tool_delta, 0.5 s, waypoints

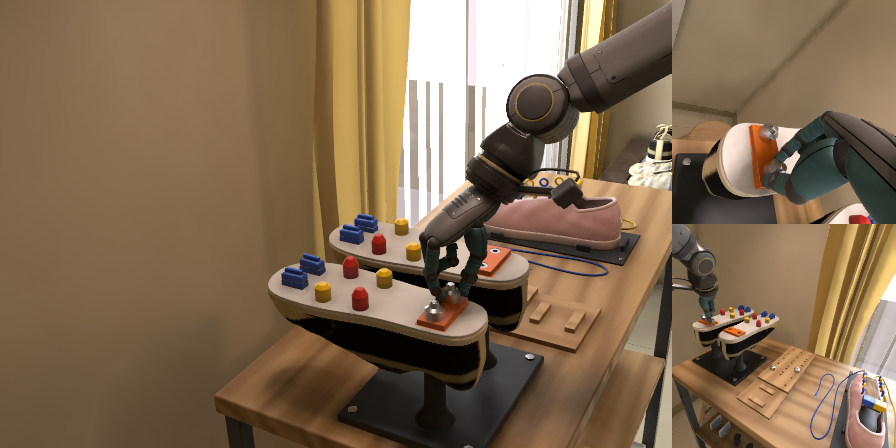R 103 433 750, 0 100 0, -97 0 -24, 6, tips 12 27 104, 14 53 105, 5 38 52. Base. Camera 612, -2 42 91, 100 6 0

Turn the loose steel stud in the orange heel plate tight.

R498500499499499547494t508538477i507462475m500500500 B500500500
